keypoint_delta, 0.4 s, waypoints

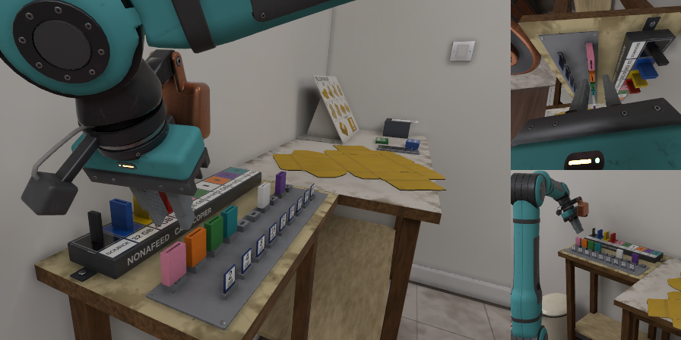R -91 160 340, 12 86 49, -97 -1 25, 25. Camera 258, 1 29 96, 100 -4 0

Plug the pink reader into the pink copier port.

R490518499520500482526501498
